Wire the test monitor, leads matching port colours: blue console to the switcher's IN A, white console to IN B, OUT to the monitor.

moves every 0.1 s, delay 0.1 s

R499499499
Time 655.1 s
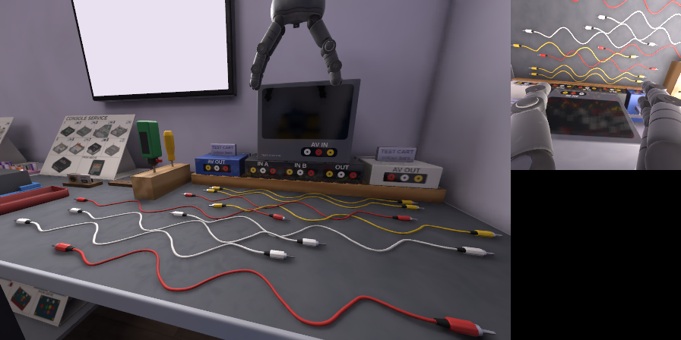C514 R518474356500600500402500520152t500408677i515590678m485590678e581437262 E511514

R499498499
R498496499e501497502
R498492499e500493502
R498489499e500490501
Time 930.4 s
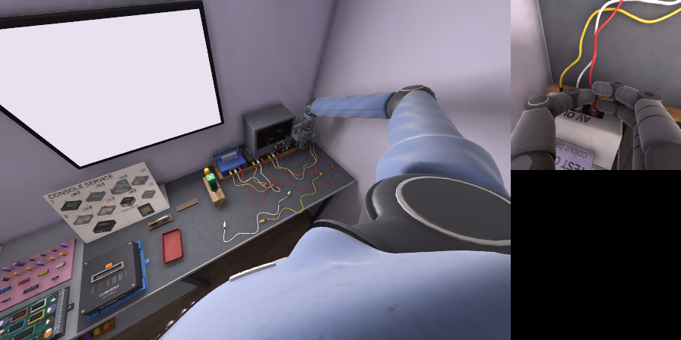C552 R586715471518596523415527455000t500488659i515503659m485512660e622576371 E471552

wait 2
R496496504
hold
R495496505
R494496505
R495496504
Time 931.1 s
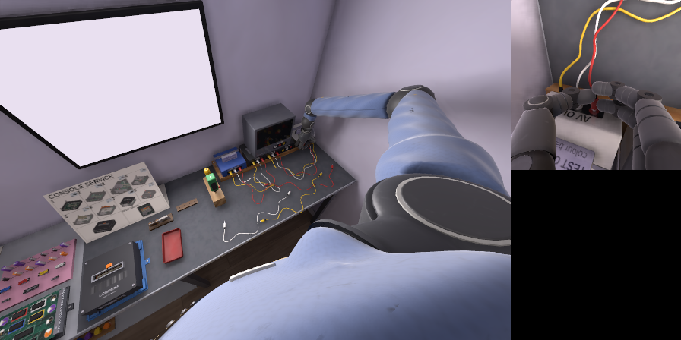C552 R585715471518596523415527455000t500488659i515503659m485512660e621576372 E471552

hold
hold
R498496499
R499496497
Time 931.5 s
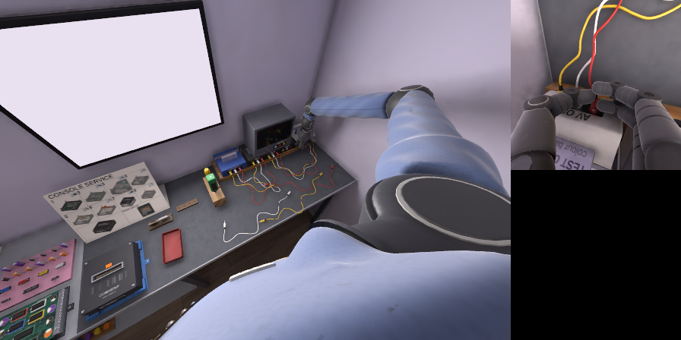C552 R585715471518596523415527455000t500488660i515503659m485512660e621576372 E471552

R500496497
R499496497
R499496497
hold
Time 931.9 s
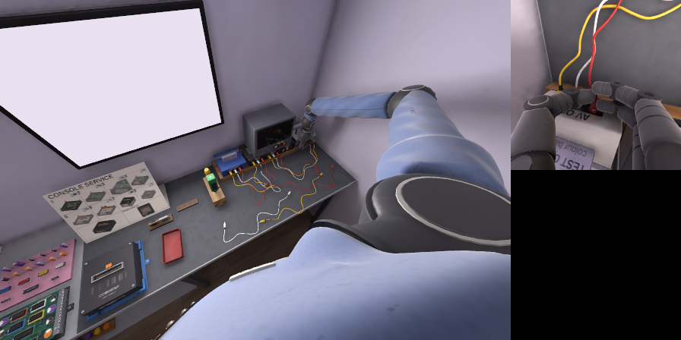C552 R585715470518596523415527455000t500488660i515503659m485512660e622576370 E471552

Rt500519487
R499496498501500500500t500513490i500495495m500489494
Rt500501497i500506500m500499498
Rt500493500i500514501m500506500
Rt500491500i500515501m500507500
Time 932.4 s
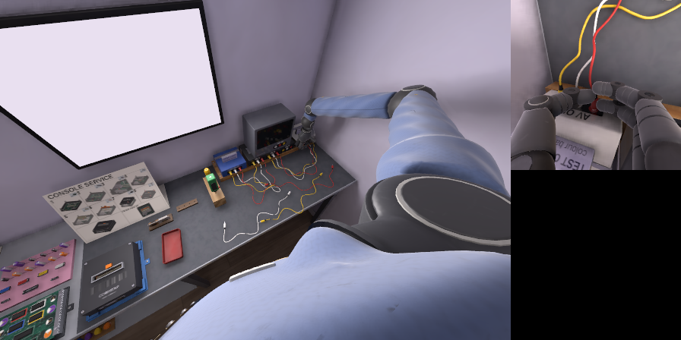C552 R585715470518595524415527455000t500488660i515504659m485512660e622576370 E471552

Rt500492500i500512502m500507501
Rt500497499i500505501
Rm500501500
hold
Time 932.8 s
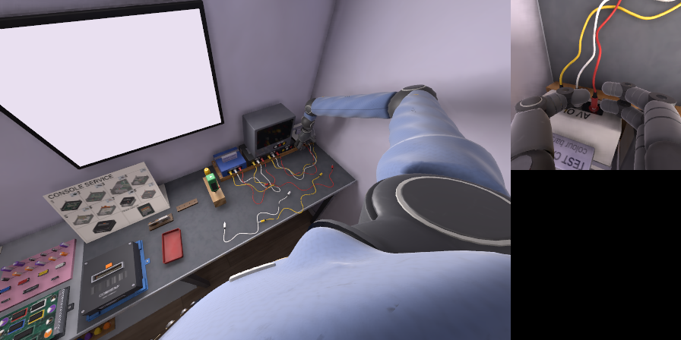C552 R585714471518595524415527455017t500479659i515519660m485519660e623576371 E471552

R499497498t500501500
R499492496
R499485493500501500500
R503479485500503501500
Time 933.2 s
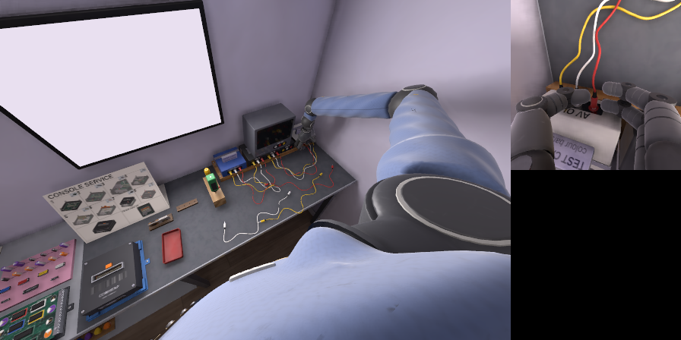C552 R585713470518595524415527455017t500480659i515519660m485519660e623575370 E471552

R508477475500506501500
R517481463500512503500
R523487454499518504500
R524495450499524506500
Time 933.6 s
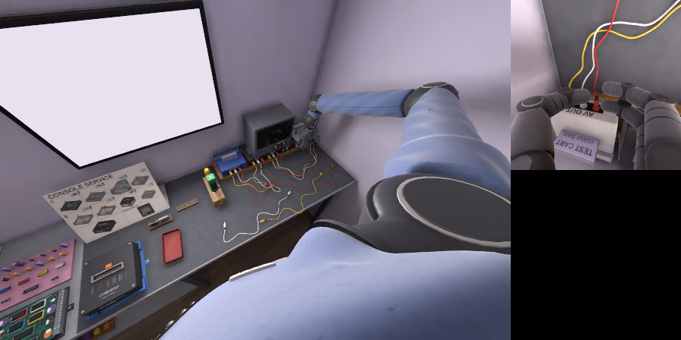C552 R588705460518596523410525464016t500480659i515519660m485519660e633571364 E471552

R518501452500528507500e523492480
R515505454500530507500
R511505458500530507500
R512507457499531508500
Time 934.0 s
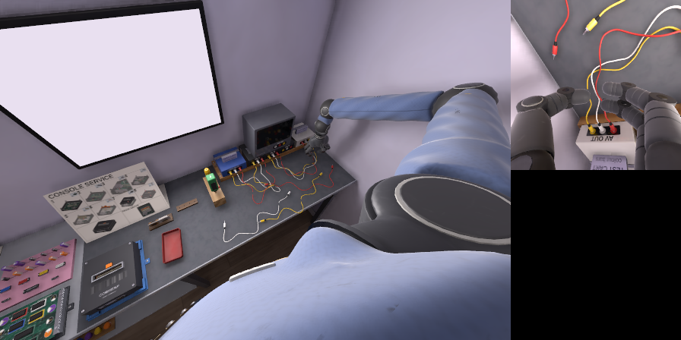C552 R596705441516597516401516502016t500480659i515519660m485519660e644566354 E471552

R511507458499530508500
R511511460500529508500
R511516463500528507500
R508525473500522506500
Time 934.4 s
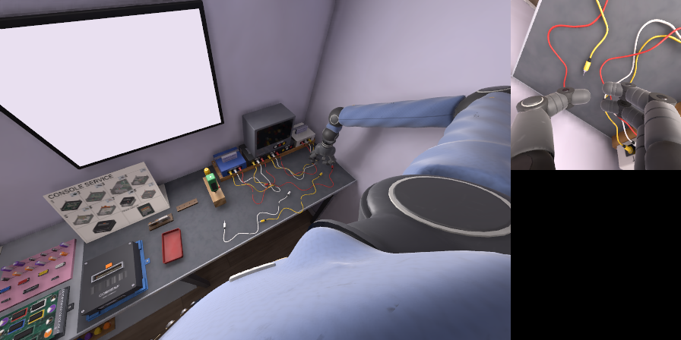C552 R601709423511599510411505546016t500480659i515519660m485519660e653564344 E471552

R504532485500516504500
R501529493500510503500
R499520498500505502500
R500509498
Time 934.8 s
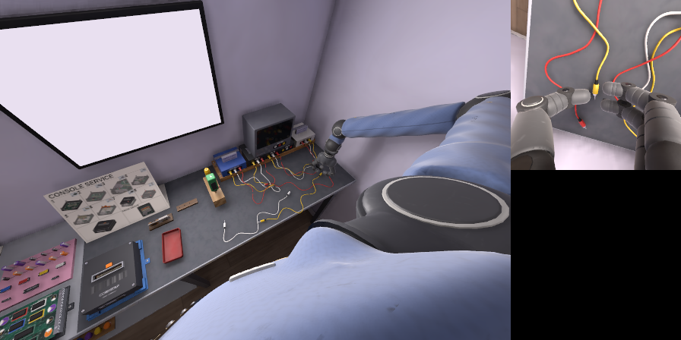C552 R603722415507599507426500567016t500480659i515519660m485519660e653567344 E471552

hold
hold
hold
R500502499
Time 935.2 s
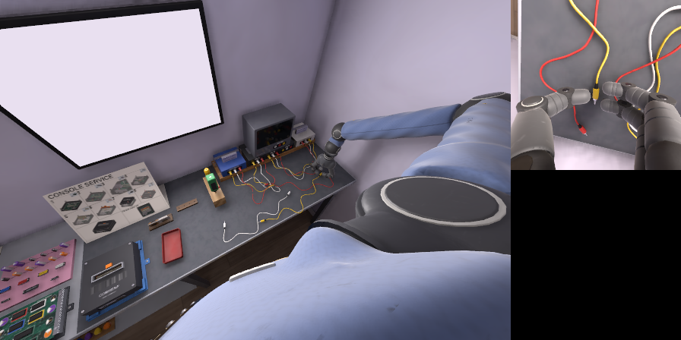C552 R603725415506600507427500569016t500480659i515519660m485519660e653568344 E471552

R500505500500501499500
R499507501
R499507500
R500506499
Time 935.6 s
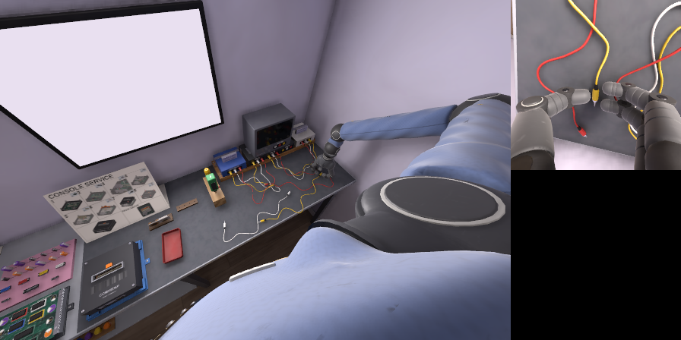C552 R603727416507599507428500569016t500480659i515519660m485519660e651569345 E471552

R500505499
R500504499
R500502499
R499500499
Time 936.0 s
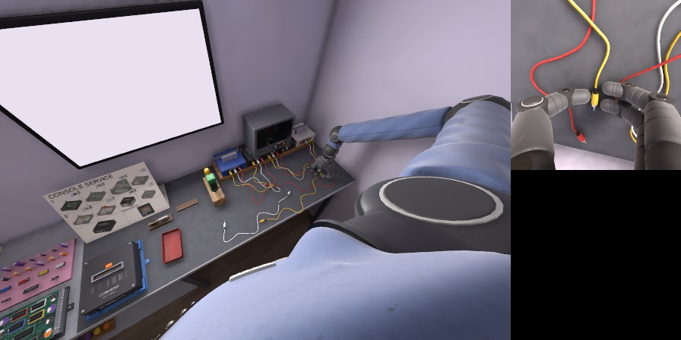C552 R604731416507599507428500569016t500480659i515519660m485519660e650571346 E471552

hold
hold
R500498498t500504500i500496500m500496500
R500497499500499500500t500505500i500495500m500495500
R500497499m500495500
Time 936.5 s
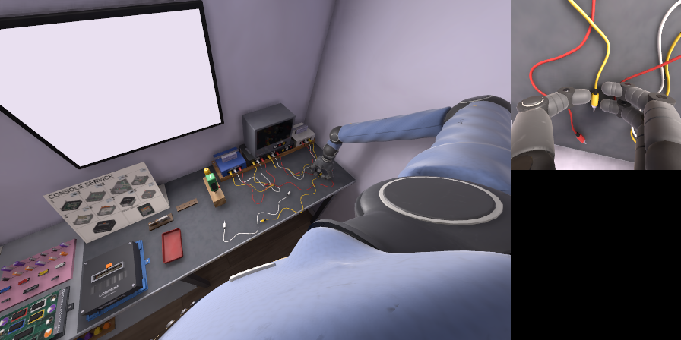C552 R604731416507599507428500569013t500482659i515517660m485517660e650571346 E471552

R500497499500498500500t500504500i500495500m500495500
Rt500503500i500495500m500495500
R499498499501499500500t500503500i500495500m500495500
Rt500499499i500495500m500500499
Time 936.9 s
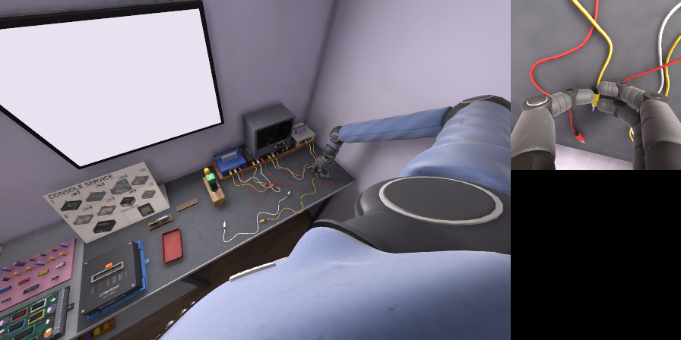C552 R604730416507599507426500567004t500486659i515511660m485512661e651571346 E471552

Rt500503498i500498499m500496498
Rt500505497i500497498m500495497
Rt500504498m500496498
Rt500504498m500495498
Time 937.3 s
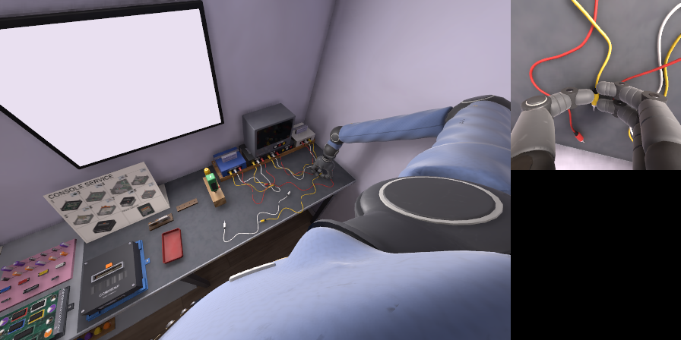C552 R604730416507599508426500567003t500486659i515510660m485512661e651571346 E471552

R500496499500499500500t500505498
R499490499t500505497i500497498
R497480500500498500500
R495470502500496500500t500506497i500496498m500494497
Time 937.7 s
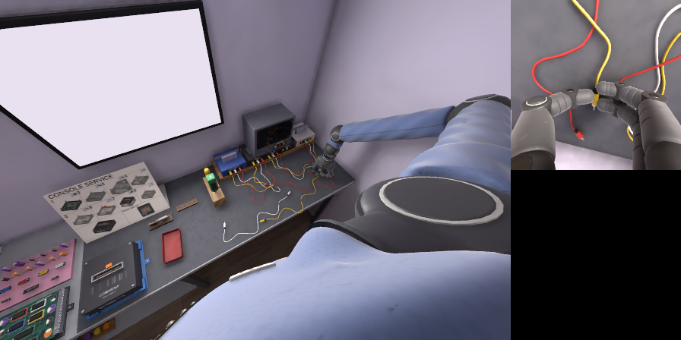C552 R603728416507599508425500566003t500486659i515510660m485512661e651570345 E471552

R490462509500491500500
R485458520499485500500t500507496i500495497m500493496e498491504
R478461531499478501500e490495513
R473472539499472501500t500508496i500494497m500492496
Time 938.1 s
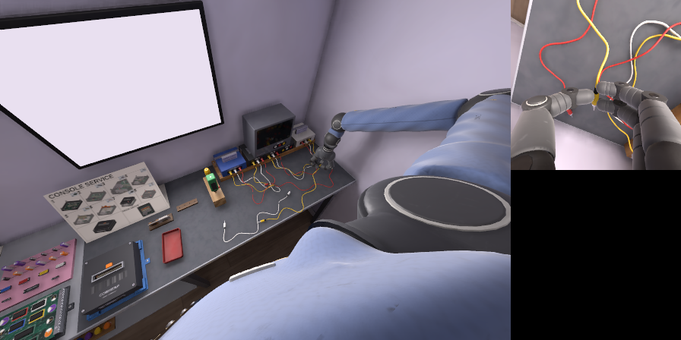C552 R598712423505599509415499552002t500486659i515510660m485512661e653565344 E471552

R469482538499469501500
R464489530499468501500t500509495i500494496m500491495
R460494517499469501500
R455497506500469501500t500510494i500493496m500490495
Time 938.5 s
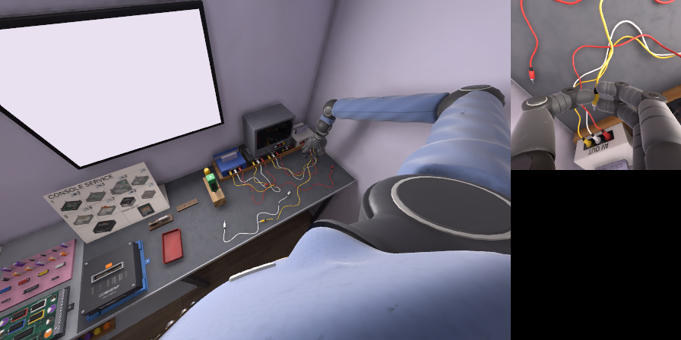C552 R584706437499600508400498508002t500486659i515510660m485512661e646567352 E471552

R453502501500469502500e478507520
R450506502500470502500t500511493i500492495m500489494
R452510508500475501500
R460514514500484501500
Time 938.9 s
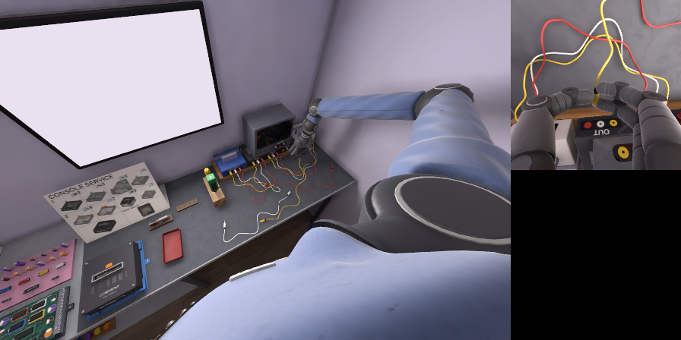C552 R563708440493600506407496463002t500486659i515510660m485512661e636570361 E471552

R469514516500490501500t500512492i500491494m500488493
R479511513
R488506508501498500500t500513492i500490494m500487493
hold
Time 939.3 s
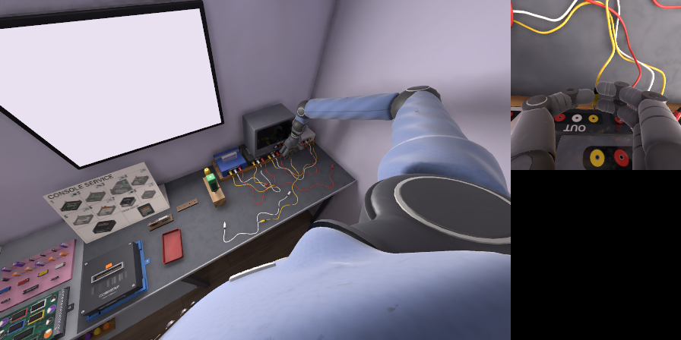C552 R552714446492600504413495451002t500486659i515510660m485512661e625576369 E471552

R499498499t500514491i500489493m500486492
hold
hold
Rt500516490i500488493m500485492
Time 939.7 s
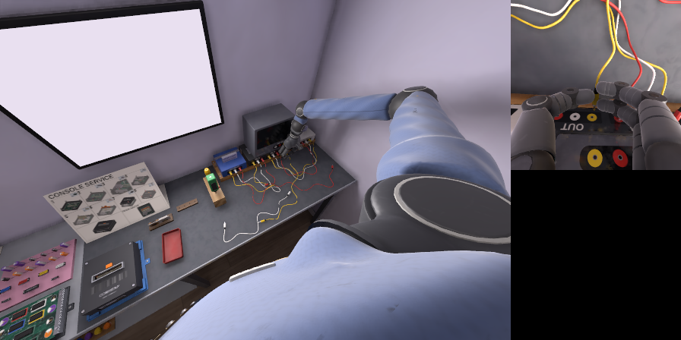C552 R551714447492600505413495450002t500486659i515510660m485512661e623576370 E471552

R500498500
R499498501
R498497502501501501500t500517489i500486492m500483491
R498497503
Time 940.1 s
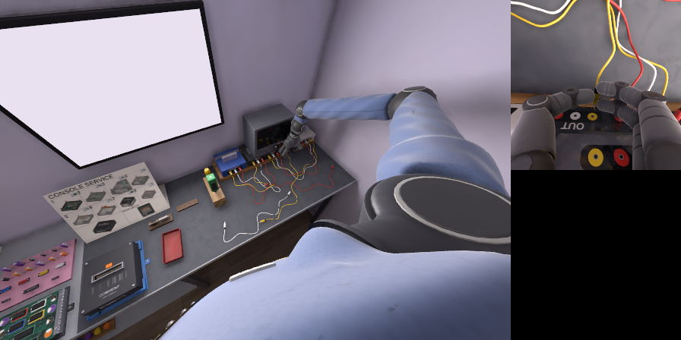C552 R551714447492600505413495451002t500487659i515510661m485513662e623576370 E471552

R499497504501501501500t500518488i500485491m500482490
R498498504501502501500
R498498503
R497499503
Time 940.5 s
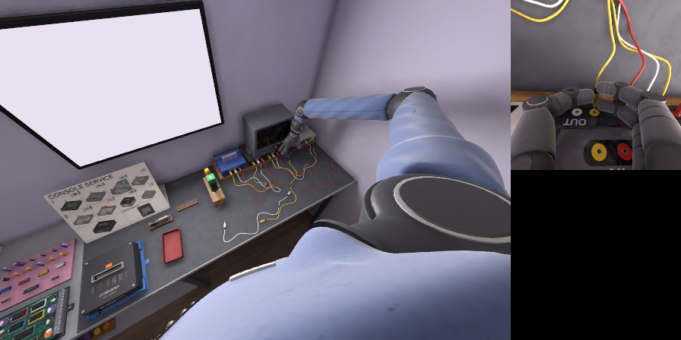C552 R550714449490599506412494453002t500487659i515510661m485512662e623577370 E471552

R497500504
R496500504
R496498504
R495497507501500500500e491500506
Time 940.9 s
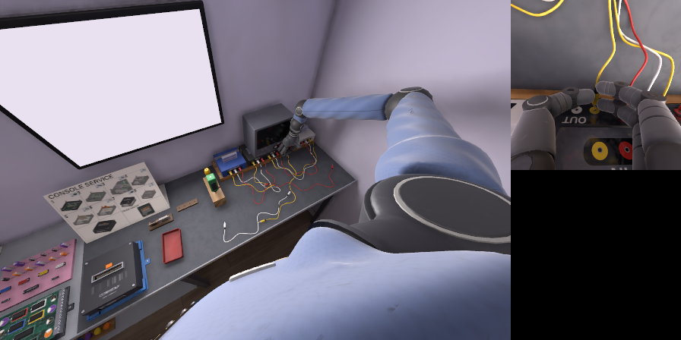C552 R549714451490599507412494453002t500487659i515510661m485512662e621577371 E471552

R495498508
R495497509
R495497509
Rt500519487i500484490m500481489
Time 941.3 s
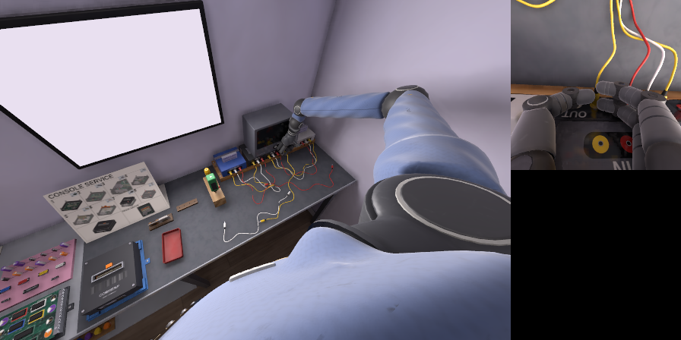C552 R548714454490599507412495452002t500487659i515510662m485513662e619577373 E471552

R496497505
hold
hold
R499497500
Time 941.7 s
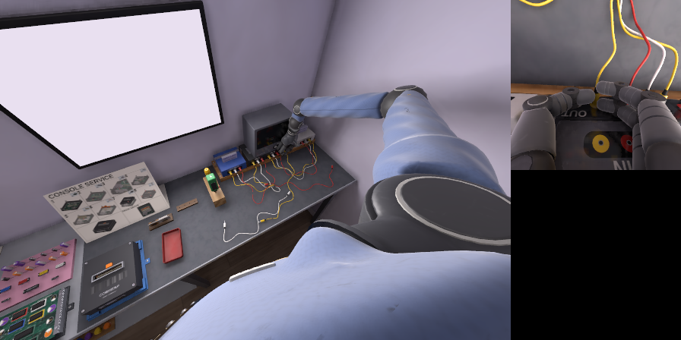C552 R548714455490599507412495452002t500487659i515510662m485513662e618577374 E471552

R501497496
R502497495
hold
hold
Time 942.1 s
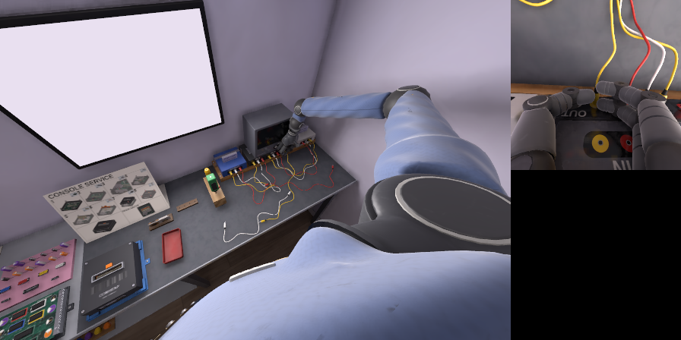C552 R548714453490599507412495452002t500487660i515510662m485512662e620577372 E471552

Rt500517488i500486490m500483489
R500498497501500501500t500508493i500495494m500492493
R500498497500500500500t500497498i500505498m500502497
R501497497t500493499i500509499m500506498
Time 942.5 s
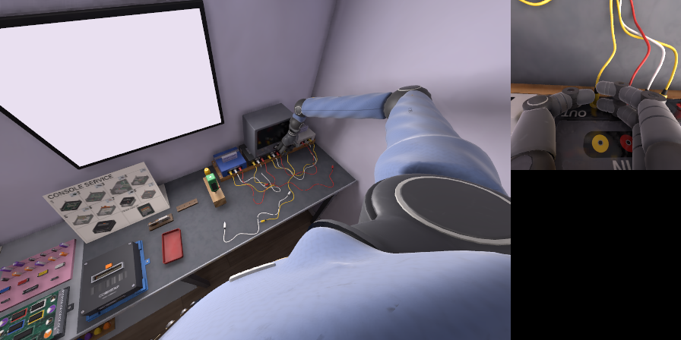C552 R548714453490599508412495452002t500487659i515510661m485513662e621577372 E471552

Rt500492501i500510500m500507499
Rt500495501i500506501
Ri500502500m500502500
hold
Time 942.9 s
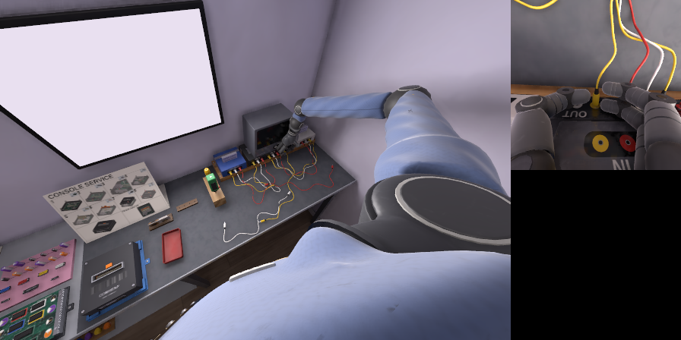C552 R548713453490599507412495452017t500480659i515519660m485519660e620577372 E471552

R500497498
R501492497
R502486495
R505480486500502500500
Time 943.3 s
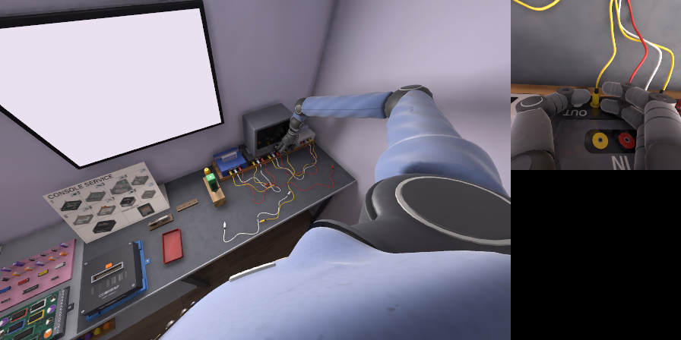C552 R549712453490599507412495452017t500480659i515519660m485519660e621576372 E471552

R507477475500505500500
R510480461500510499500
R510487448499514499500
R506495440499519499500e527493479
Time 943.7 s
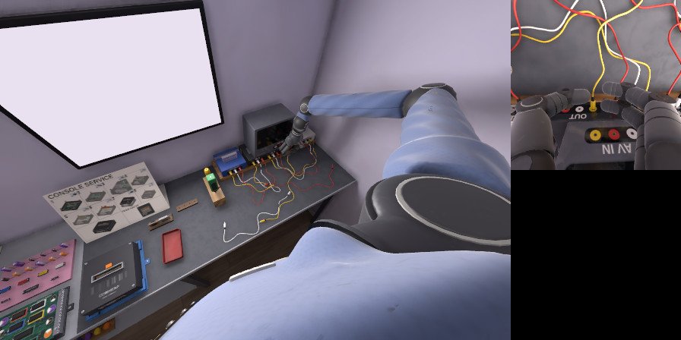C552 R552704440492599509407496462017t500480659i515519660m485519660e630572366 E471552

R499501437499523499500e521494483
R493505436499526499500
R490507436499528499500
R488508437499528499500
